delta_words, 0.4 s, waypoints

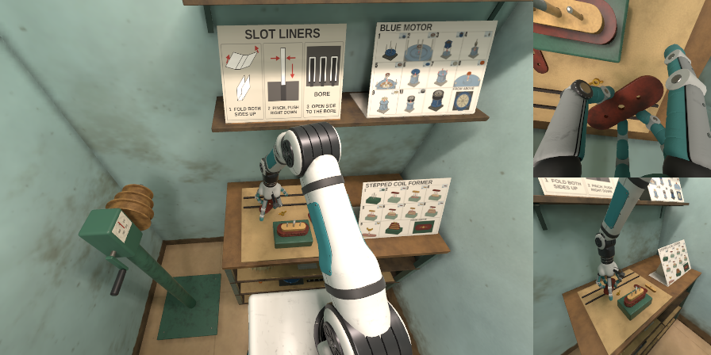R 15 847 601, 0 100 0, -76 0 65, 47, tips 0 -32 146, 92 -30 144, 17 26 146, -18 26 146, -92 -30 144. Base. Camera 1805, 0 74 67, 100 0 0

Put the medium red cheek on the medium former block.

R right 74 up 34 near 63 cw 25 close 15t500520491i498500500m494485494r506484493l502501500 B500500500
